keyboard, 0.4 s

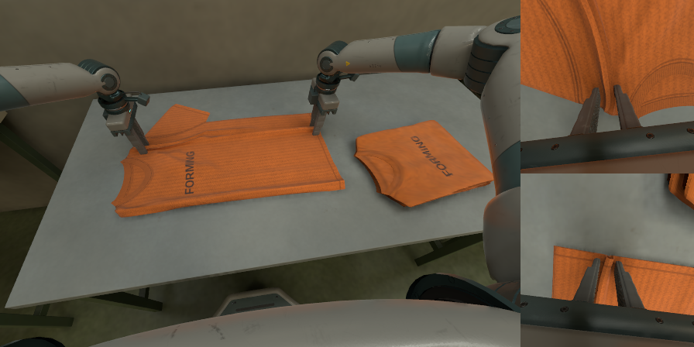R 199 580 602, 0 100 1, 15 1 -99, 27. L -399 581 513, 0 100 0, 15 0 -99, 27. Base. Head -8 55. Camera 1395, 0 82 57, 100 0 0

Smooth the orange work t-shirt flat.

R> r1 s4 x9 L> d1 s4 x8
